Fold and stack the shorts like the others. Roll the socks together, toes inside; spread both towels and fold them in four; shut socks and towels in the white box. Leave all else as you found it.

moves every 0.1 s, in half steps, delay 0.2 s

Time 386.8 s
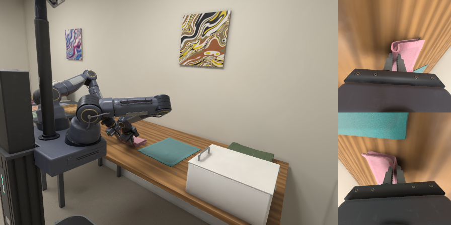C513 R444631552513585551451550428011e492544482 L421631568543585531549450571014e355526586

R495494495 L497494494500500500500
hold
R498496498 L497496496
R495490495 L495490495
R493480491498500500500 L493480491
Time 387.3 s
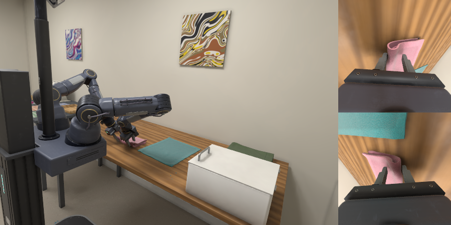C513 R444630551513585551451550428042e492543482 L421630567542585531549450571042e355524586

R492474489 L492474489498500502500
R492472489498502500503 L492472489498500502503
R494472489496502501500 L493472491496500503500
R497470490494500501500 L491470493495500505500
R499472492492500503500 L492472497495498507500
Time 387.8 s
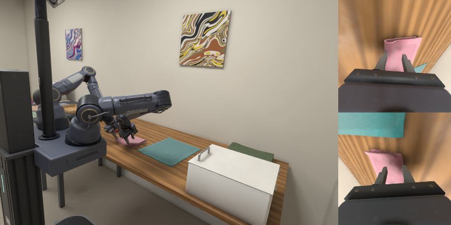C513 R442624549513586549450548428042e492537481 L419624565541586530550452572042e354518584

R501472496490502503500 L492472501495498507500
R506472499486502504500 L489472510491498509500
R506472503485502506500e486460498 L486474518488498514500
R511476507481502507500e490466497 L482476527486498516500
R513478508479502507500e490474501 L480476531484498516500
